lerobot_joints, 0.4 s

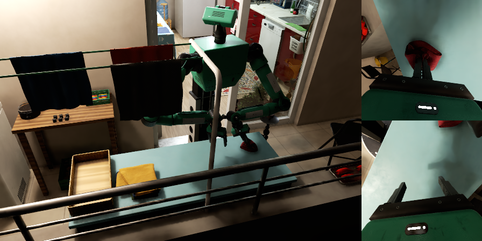R joints 51 51 -85 129 56 -74 -47, 379 -152 916, 2 20 -98, 81 57 13, 89. L joints 40 20 -93 113 18 -115 48, 373 78 845, 35 40 -85, -57 -63 -53, 3. Torso joints 771. Base. Camera 1483 -902 2013, -75 33 -58, 40 91 1
{"right_j1.pos": 51.0, "right_j2.pos": 50.9, "right_j3.pos": -85.3, "right_j4.pos": 128.5, "right_j5.pos": 55.8, "right_j6.pos": -73.9, "right_j7.pos": -47.5, "right_grip.pos": 81, "left_j1.pos": 39.7, "left_j2.pos": 19.7, "left_j3.pos": -93.5, "left_j4.pos": 112.8, "left_j5.pos": 17.7, "left_j6.pos": -115.4, "left_j7.pos": 48.0, "left_grip.pos": 3, "t1.pos": 771.4, "forward.pos": 0.0, "left.pos": 0.0, "turn_left.pos": 0.0}

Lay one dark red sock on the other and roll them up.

{"right_j1.pos": 51.0, "right_j2.pos": 50.9, "right_j3.pos": -85.3, "right_j4.pos": 128.5, "right_j5.pos": 55.8, "right_j6.pos": -73.9, "right_j7.pos": -47.5, "right_grip.pos": 81, "left_j1.pos": 40.1, "left_j2.pos": 18.3, "left_j3.pos": -94.5, "left_j4.pos": 111.7, "left_j5.pos": 18.2, "left_j6.pos": -115.4, "left_j7.pos": 49.1, "left_grip.pos": 0, "t1.pos": 771.9, "forward.pos": -0.1, "left.pos": 0.1, "turn_left.pos": 0.0}
